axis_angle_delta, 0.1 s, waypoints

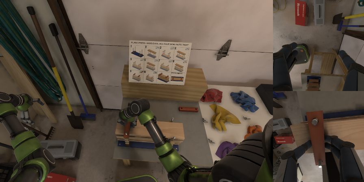R 451 -22 195, 0 0 -100, -26 -97 0, 27, tips 0 -23 145, 12 21 146, -12 21 147. L 602 513 251, 0 0 -100, 96 -27 0, 112, tips 0 66 145, 12 -64 146, -12 -64 147. Base. Camera 107 -12 977, 60 -11 -79, -18 -98 0

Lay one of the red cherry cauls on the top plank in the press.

right position: 0.0 0.0 0.1; rotation: -0.31 0.75 0.58 0.2; gripper: 1.2; thumb: 0.0 0.6 -0.1; index: 0.0 -0.5 -0.1; middle: 0.0 -0.5 -0.1
left position: 0.0 -0.1 0.0; rotation: -0.98 -0.18 0.08 0.4; gripper: 11.2; thumb: 0.0 0.0 0.0; index: 0.0 -0.1 0.0; middle: 0.0 -0.1 0.0
base: 0.0 0.0 0.0
